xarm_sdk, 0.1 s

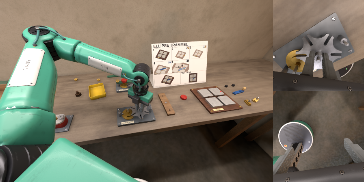R 341 -449 1261, 0 0 -100, 0 -100 0, 110. L 451 160 906, -1 1 -100, -15 -99 -1, 17. Base. Head 24 41. Camera 131 34 1333, 68 31 -66, 41 -91 0
right.set_servo_cartesian([340.7, -449.4, 1260.7, -179.9, 0.1, 0.0])
right.set_gripper_position(850)
left.set_servo_cartesian([451.4, 160.1, 905.7, -179.6, 0.5, -8.5])
left.set_gripper_position(133)
base.move(0.0, 0.0, 0.0)
head.move(24.1, 41.3)

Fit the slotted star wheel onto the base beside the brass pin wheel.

right.set_servo_cartesian([340.2, -449.4, 1261.1, -179.9, 0.0, 0.0])
left.set_servo_cartesian([451.4, 159.3, 898.1, -179.7, 0.5, -8.4])
left.set_gripper_position(0)
head.move(24.0, 41.3)
